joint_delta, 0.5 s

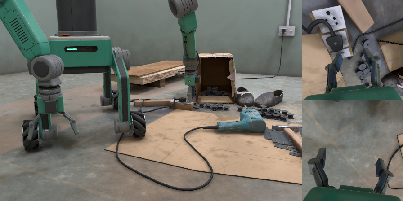R joints 51 -4 36 42 93 29 -116, 384 -112 99, 0 0 -100, 0 100 0, 116. L joints 20 23 -10 56 -33 33 78, -109 591 64, -15 13 -98, -76 62 20, 57. Torso joints 6. Base. Camera 1261 -62 418, -93 28 -24, 29 96 0

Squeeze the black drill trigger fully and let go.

L616517477679500585456527
